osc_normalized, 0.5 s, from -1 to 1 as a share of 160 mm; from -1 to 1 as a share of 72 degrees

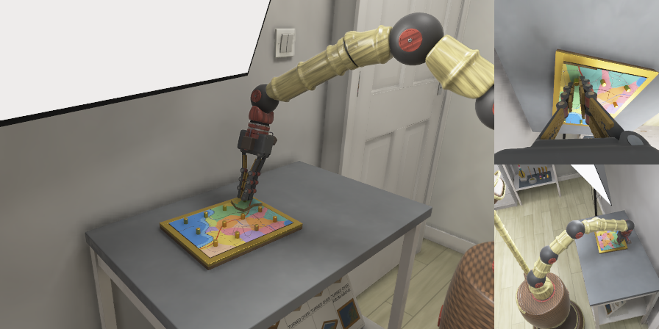R 752 86 54, 3 32 -95, -100 6 -1, 10. Base. Camera 188 941 529, 51 -78 -35, -84 -55 1

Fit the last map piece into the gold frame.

[-0.011, 0.011, -0.045, -0.002, 0.006, 0.000, 0.89, 0.000, 0.000, 0.000]
